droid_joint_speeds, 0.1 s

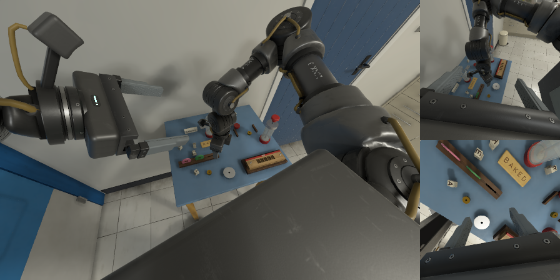R joints 104 30 -124 132 -65 -12 -36, 407 -237 146, 9 -5 -99, 67 -73 10, 78. L joints 110 23 -63 142 -55 -9 -53, 325 -58 498, 15 -86 -50, -97 -2 -25, 110. Torso joints 841. Camera 115 -35 678, 53 -29 -80, -47 -88 0

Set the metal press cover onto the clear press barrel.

[-0.45, 0.18, -0.15, 0.24, 0.08, -0.49, -1.21, 0.29, 0.00, 0.01, 0.00, 0.01, 0.00, 0.00, 0.01, 0.00, 0.000]
